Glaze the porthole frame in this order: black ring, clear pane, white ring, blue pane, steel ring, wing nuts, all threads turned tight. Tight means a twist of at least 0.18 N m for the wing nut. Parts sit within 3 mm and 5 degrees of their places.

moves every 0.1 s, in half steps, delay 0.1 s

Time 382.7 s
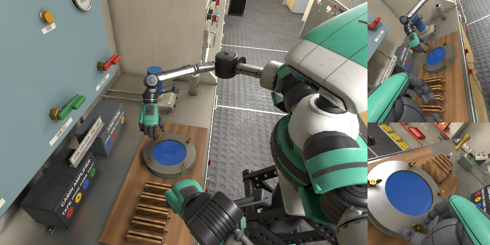C542 R477661412500600500502500400017t552522619i518564626m506543574r490540566l479539559e551606465 L511622312501600500535500406025t515473624i523433626m506432625r490460566l478461559e578595237

Rt489509503i501498499
hold
Rt497503500
hold
Rt499501500
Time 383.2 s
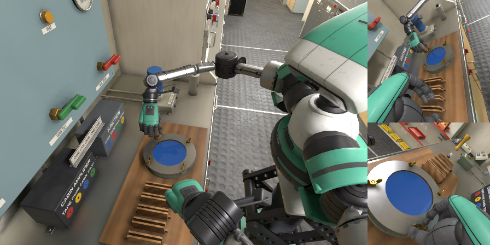C542 R477661412500600500502500400006t540532623i521562625m506543574r490540566l479539559e551606465 L511622312501600500535500406025t515473624i523433626m506432625r490460566l478461559e578595237

hold
R500500500
R500496500500492500500
R501486497500478500500
R501478495500458500500
R502476492500438500500e455486441
R514482489500438500500e467486452
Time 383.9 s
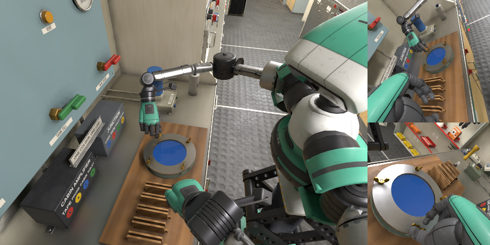C542 R477658412500600500522500402006t539532623i521562625m506543574r490540566l479539559e548606462 L511622312501600500535500406025t515473624i523433626m506432625r490460566l478461559e578595237

R538488486502456499500e492490491
R564496487502474499500e520498533
R584498484500480500500e536500551
R592498482499482498500e541502552
R595498480499482498500e541502548
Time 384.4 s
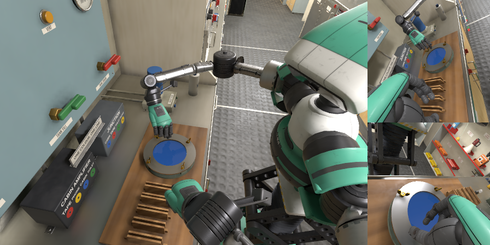C542 R491656408500600500552500415006t539532623i521562625m506543574r490540566l479539559e548604462 L511622312501600500534500406025t515473624i523433626m506432625r490460566l478461559e578595237

R588500479499482498500e535502539
R577500481499482498500e528500530
R556500487499488498500
R527500495499494498500
hold
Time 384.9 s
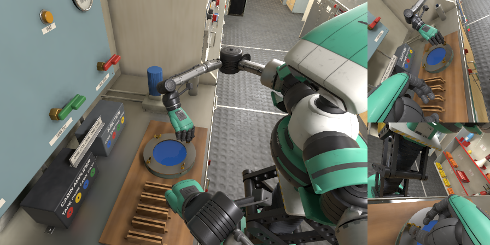C542 R509656404500600500563500423006t539532623i521562625m506543574r490540566l479539559e556604471 L511622312501600500535500406025t515473624i523433626m506432625r490460566l478461559e578595237

hold
hold
R501512502
R504524502501498502500
R504528502
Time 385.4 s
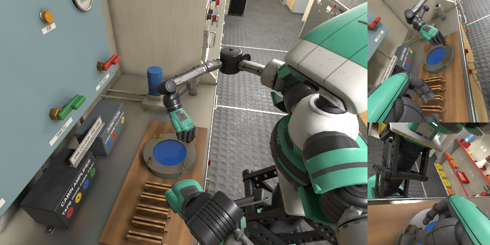C542 R510657404500600500564499423006t539532623i521562625m506543574r490540566l479539559e556604471 L511622312501600500535500406025t515473624i523433626m506432625r490460566l478461559e578595237

R501522502
R500514500
R500504500
hold
hold
Rt499507500i500494500
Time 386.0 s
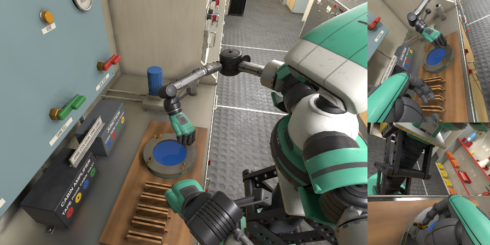C542 R510662404500600500564500424006t539532623i521562625m506543574r490540566l479539559e556606471 L511622312501600500535500406025t515473624i523433626m506432625r490460566l478461559e578595237

hold
hold
hold
Rt500504499i501496500
Rt500506498i501495499
Rt500507497i500493499
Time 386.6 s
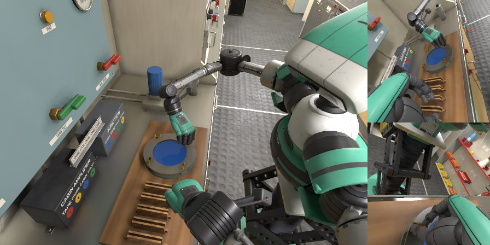C542 R510662404500600500564500424000t538537624i521557626m506543574r490540566l479539559e556606471 L511622312501600500535500406025t515473624i523433626m506432625r490460566l478461559e578595237

Rt500508497i499493498
Rt500509497i499493497
Rt500510497i499498499
hold
hold
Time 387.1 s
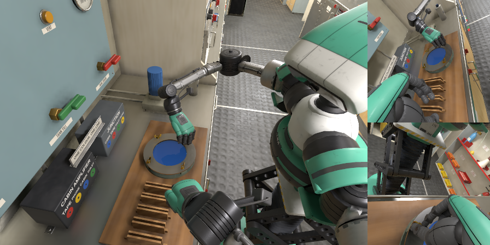C542 R510662404500600500565500424000t539539623i521555626m506543574r490540566l479539559e556606471 L511622312501600500535500406025t515473624i523433626m506432625r490460566l478461559e578595237

hold
R502500499500510500500
R500500500500524500500
R499500503500536500500t499499501i500499499
R499500503500540500500t499498501i501499499
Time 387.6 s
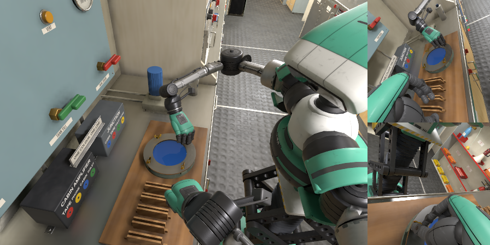C542 R509662405500600500557500418000t539539623i521556626m506543574r490540566l479539559e558606473 L511622312501600500534500406025t515473624i523433626m506432625r490460566l478461559e578595237

R499500503500542500500t501499500i501500499
R499500505500542500500t501501499i501497498
R499500505500540500500t501505498i500496498
R499500505500540500500t501508497i499493498
R500500504500540500500
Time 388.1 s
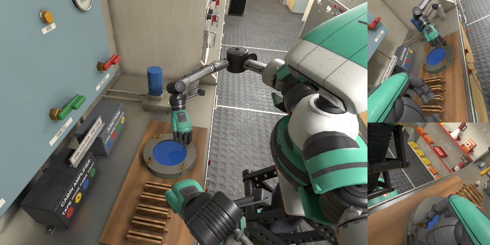C542 R509662406500600500525500403000t538536624i522558625m506543574r490540566l479539559e565606478 L511622312501600500535500406025t515473624i523433626m506432625r490460566l478461559e578595237

R500498504498540501500
R500498504498540501500
R500500504500540500500
R501500506500540500500
R503498505500538500500t501506499i498497500
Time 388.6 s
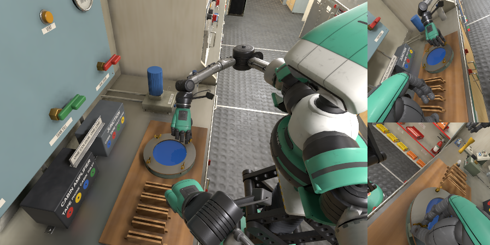C542 R509662407501600500490500401000t537536624i522557626m506543574r490540566l479539559e573606483 L511622312501600500535500406025t515473624i523433626m506432625r490460566l478461559e578595237

R502498503500536500500t502509498i498495499
R502500503501534502500t500512497i498491498
R500500504501534502500t500515496i499489497
R500500504500534500500t499518494
R500500504500534500500t499519493
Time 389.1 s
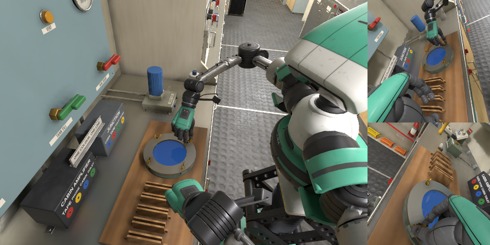C542 R510662408500600500460500408000t536537624i520558627m506543574r490540566l479539559e579605486 L511622312501600500535500406025t515473624i523433626m506432625r490460566l478461559e578595237

R499500503500534500500
R499500503500530500500
R498500501500522500500
R498500501501516502500t505502498
R498500501500512500500t501503498
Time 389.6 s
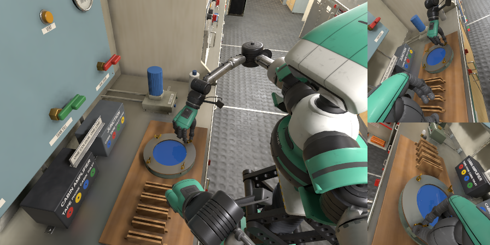C542 R510662409500600500440500420000t534538624i520559627m506543574r490540566l479539559e583604488 L511622312501600500534500406025t515473624i523433626m506432625r490460566l478461559e578595237

R498502501500512500500t501505497
R501500502500512500500t501510495
R502500503500518500500t501515494
R503500505502526499500t500519494
R502500503502532499500
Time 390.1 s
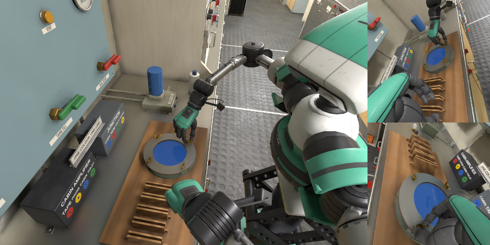C542 R510662409500600499431500428001t534535624i520558627m506543574r490540566l479539559e584604488 L511622312501600500535500406025t515473624i523433626m506432625r490460566l478461559e578595237

R502500503500534500500
R502500503500534500500
R502500503500536500500t515517491
R501500502502532499500
R500500500500522500500i499488496
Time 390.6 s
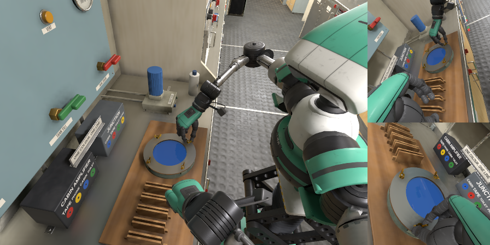C542 R511662410500600500413500451000t537537623i520559627m506543574r490540566l479539559e585604489 L511622312501600500534500406025t515473624i523433626m506432625r490460566l478461559e578595237

R501498497500516500500t511516491i499488496
R502498496500514500500t510517491
R499500498500496500500t510517491
hold
hold
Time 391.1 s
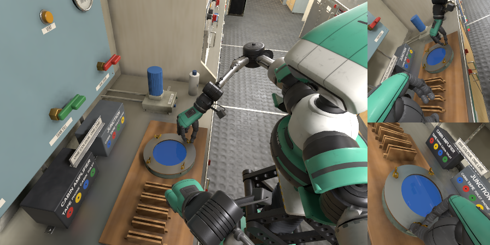C542 R511662410500600500409500458000t541538623i520558627m506543574r490540566l479539559e585605488 L511622312501600500534500406025t515473624i523433626m506432625r490460566l478461559e578595237

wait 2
R501498495t498494500i500502500
Rt497490500i500503500
Rt496488500i500504501
Rt498494500i500502500
Rt500501501
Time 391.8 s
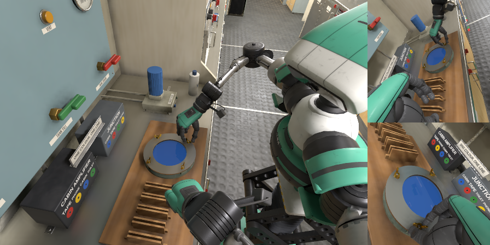C542 R511662410500600500410500456008t540530622i520561627m506543574r490540566l479539559e585605488 L511622312501600500535500406025t515473624i523433626m506432625r490460566l478461559e578595237

Rt501504501i501501499
Rt500504501i501501499
hold
hold
R499490498500484500500
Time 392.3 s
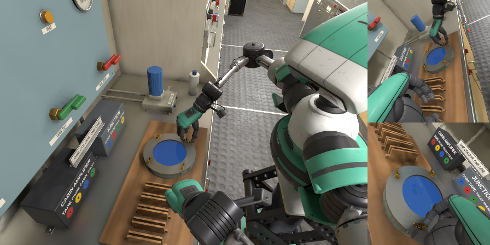C542 R511662410500600500410500456006t539531623i521562626m506543574r490540566l479539559e585605488 L511622312501600500535500406025t515473624i523433626m506432625r490460566l478461559e578595237

R497482499500466500500
R495474499500446500500
R492474491499430498500
R487480466499414498500
R483490438500404500500
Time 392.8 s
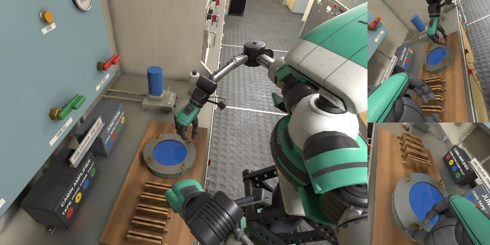C542 R510658409501600500430501429006t539532623i521562626m506543574r490540566l479539559e584603488 L511622312501600500535500406025t515473624i523433626m506432625r490460566l478461559e578595237

R481498411498400501500e389514443
R482500396498400501500
R483500391498400501500
R486500392500400500500
R489500401500400500500
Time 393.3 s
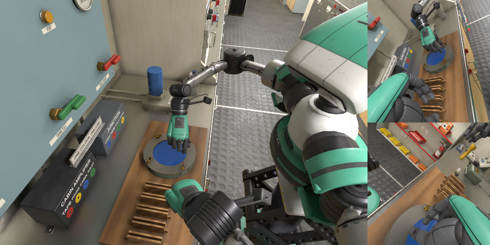C542 R506656388500600500508500400006t539532623i521562626m506543574r490540566l479539559e558607473 L511622312501600500535500406025t515473624i523433626m506432625r490460566l478461559e578595237

R494498417498408501500e417500378
R498498450498440501500e454496420
hold
hold
R502500503500500500500
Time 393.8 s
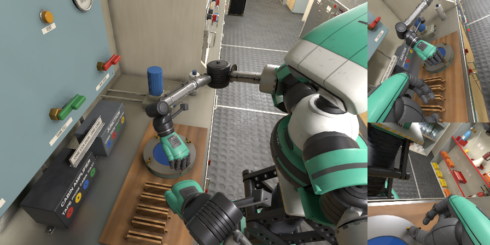C542 R504656371501600500564499423006t539532623i521562626m506543574r490540566l479539559e541609450 L510622312501600500534500406025t515473624i523433626m506432625r490460566l478461559e578595237

hold
hold
R499514503
R500526507501500502500
R501530506
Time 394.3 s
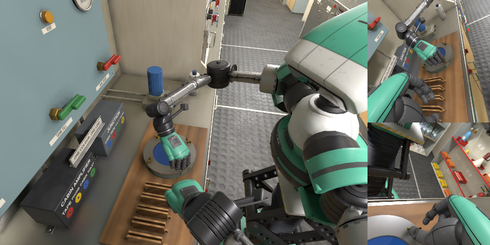C542 R504656371501600500564499423006t539532623i521562626m506543574r490540566l479539559e541609450 L511622312501600500535500406025t515473624i523433626m506432625r490460566l478461559e578595237

R501520502
R500512500
hold
hold
hold
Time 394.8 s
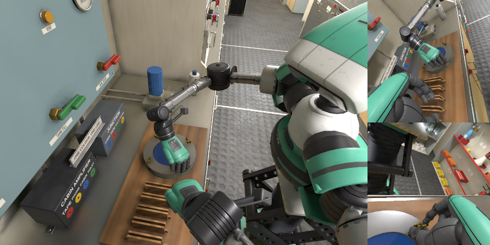C542 R504662372500600500564500423006t539532623i521562626m506543574r490540566l479539559e542611450 L511622312501600500535500406025t515473624i523433626m506432625r490460566l478461559e578595237

Rt499507500i500493500
hold
Rt499507499
Rt499509498i500492497
Rt498511497i500492497
Rt500512496
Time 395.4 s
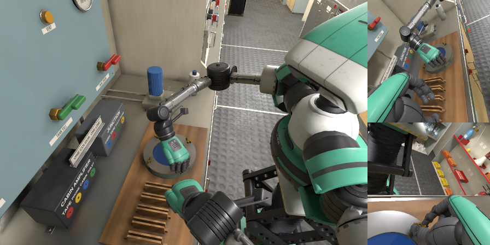C542 R504662372500600500564500423000t539537623i521557626m506543574r490540566l479539559e542611450 L511622312501600500535500406025t515473624i523433626m506432625r490460566l478461559e578595237

Rt500512496
Rt500511496
Rt500510496
hold
hold
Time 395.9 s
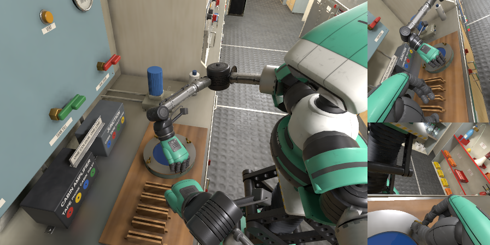C542 R504662372500600500564500424000t540541622i521557626m506543574r490540566l479539559e542611450 L511622312501600500535500406025t515473624i523433626m506432625r490460566l478461559e578595237

R503498501500508500500
R501498502500522500500
R499498503500534500500
R499498505500538500500
R500498504500538500500
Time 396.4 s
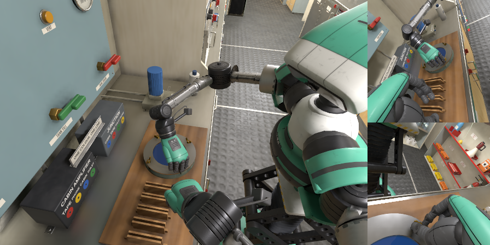C542 R504662373500600500552500414000t540540622i521556626m506543574r490540566l479539559e543612453 L511622312501600500534500406025t515473624i523433626m506432625r490460566l478461559e578595237

R500498504500538500500
R500498504500538500500
R500498504500538500500
R500498504500536500500
R499498503500536500500
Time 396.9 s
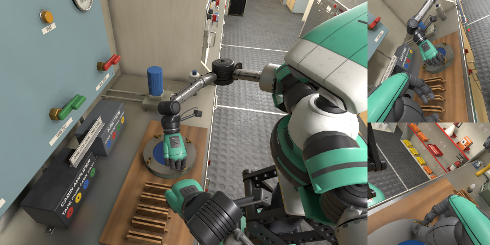C542 R504662374500600500522500402000t539540622i522557626m506543574r490540566l479539559e548612460 L511622312501600500535500406025t515473624i523433626m506432625r490460566l478461559e578595237

R499498503500536500500
R502498503498538501500
R502498503499538503500
R502498503500536500500
R499498503500534500500t499501500
